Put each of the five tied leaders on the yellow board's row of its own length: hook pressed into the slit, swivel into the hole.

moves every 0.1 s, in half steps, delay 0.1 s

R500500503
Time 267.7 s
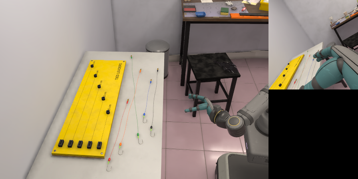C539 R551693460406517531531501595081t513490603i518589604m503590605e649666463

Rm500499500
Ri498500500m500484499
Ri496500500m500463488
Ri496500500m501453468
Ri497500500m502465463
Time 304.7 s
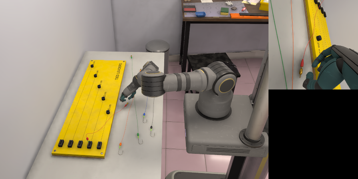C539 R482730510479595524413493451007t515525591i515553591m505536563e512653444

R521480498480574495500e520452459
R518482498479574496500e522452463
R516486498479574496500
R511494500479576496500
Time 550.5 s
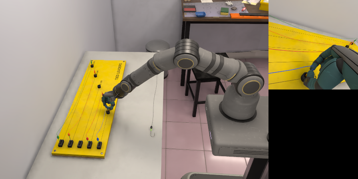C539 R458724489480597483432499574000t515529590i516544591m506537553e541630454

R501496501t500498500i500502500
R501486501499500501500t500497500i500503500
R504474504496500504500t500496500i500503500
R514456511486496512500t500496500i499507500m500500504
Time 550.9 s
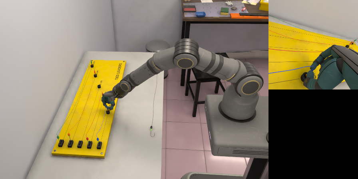C539 R458724489481597483432500574001t515527590i516546591m506536553e542629454

R527440518476492522500t500498500i499507500m500500505
R536432523469490529500t500500501m500500505
R539432520468488533500m499500505
R539438518467488535500m499500504
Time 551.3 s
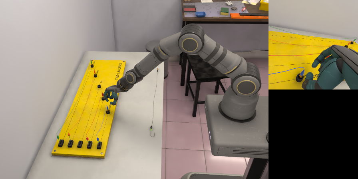C539 R462716491473592471430502572008t515524590i515553591m506536558e550620471

R547446515467486535500
R564460506465480533500
R585476493469472529500
R603502471481466520500
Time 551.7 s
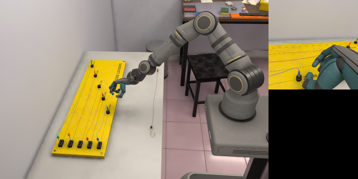C539 R470708492461579453425502566008t515525591i515554591m505536562e570622499

R615528452490458510500
R620546438496454504500
R625554434499448501500
R629554435500446500500
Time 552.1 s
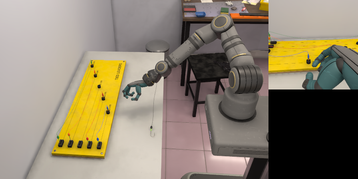C539 R489711486467572439412500548008t515525591i515554591m505536562e592635514

R620556438500448500500
R595566447500458500500
R564572459500470500500
R535570472500482497500
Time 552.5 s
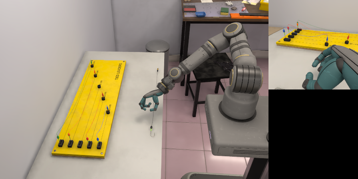C539 R510721475485572432402499521008t515525591i515554591m505536562e607647518

R515556484
R503534491
hold
hold
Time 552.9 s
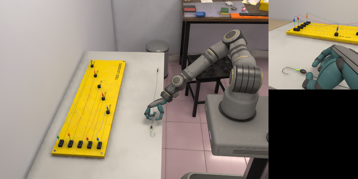C539 R514731472490572431401500514008t515525591i515554591m505536562e608655519

hold
R500500500
hold
R493506490
R484512479
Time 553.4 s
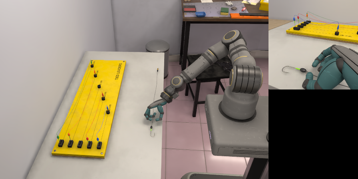C539 R514732471491572431401500514008t515525591i515554591m505536562e607656519

R481522471499498501500
R481528468
R485528475
R493522485
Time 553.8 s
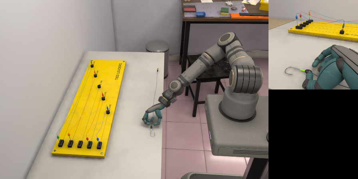C539 R511735467491572431401500513008t515525591i515554591m505536562e603658519

R497512492
R499506499
hold
Rt499500500
hold
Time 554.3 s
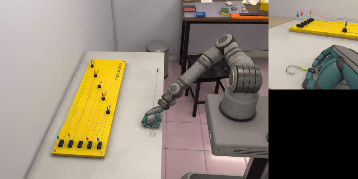C539 R511737465491572431401500513008t515525590i515554591m505536562e601661519

hold
Rt499504500i500496501
hold
Ri500495500
Ri500495500
Rt500502500i501495500
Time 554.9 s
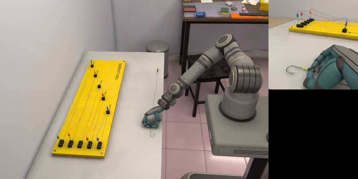C539 R511737465491572431401499513003t515528590i515550592m505536562e601660519

Ri501495500
Rt499499500i500499500
Rt499502498i500497498
Rt500506497i501494496m500500498
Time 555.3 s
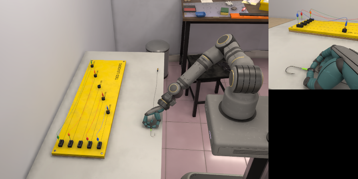C539 R511737465491572431401500513001t515529590i516547592m505536562e601661519

Rt500507496i501493495m500500497
R500500500i501494497
R500498500t500508497i501493497m500500497
R500492500t500507498i501494498
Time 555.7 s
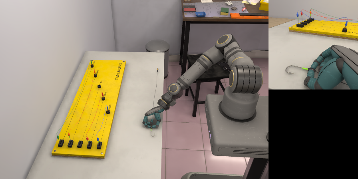C539 R511737465491572431401500513000t515530589i516546591m505536559e601661519

R500484500t500504499i500496499m501500497
R499476499t500503499i500497499
R499466499m500500498
R497462500503498503500i501497498m500501498
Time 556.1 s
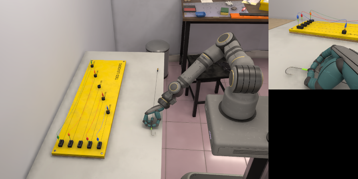C539 R511735465491572431401500513000t515530590i515547592m506536556e601659519

R494466500506496508500
R487468496512490520500
R477462495520482534500
R472454492528476546500
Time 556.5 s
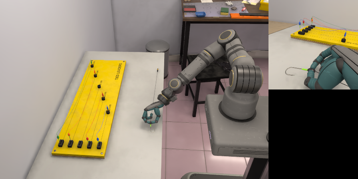C539 R509729465488574434401492509000t515530590i516547592m506537554e602655519

R467448491534470555500
R466446489535468559500t501504498i500496498
R464444491537468560500t501505498i500495498
R463444492538468559500t502506497i501494497m500501499
